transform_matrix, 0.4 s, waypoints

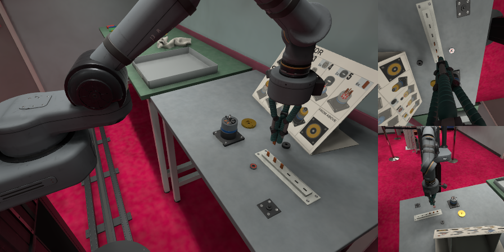R 629 -142 119, 1 1 -100, -87 -49 -2, 4. Base. Camera 209 -477 535, 32 73 -60, 90 -43 -5
matrix: 0.493 -0.870 0.014 0.629 -0.870 -0.493 0.008 -0.142 0.000 -0.016 -1.000 0.119; gripper: 0.004
base: 0.000 0.000 0.000

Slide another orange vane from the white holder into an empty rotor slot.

matrix: 0.492 -0.871 -0.002 0.598 -0.870 -0.492 0.034 0.006 -0.030 -0.015 -0.999 0.147; gripper: 0.000
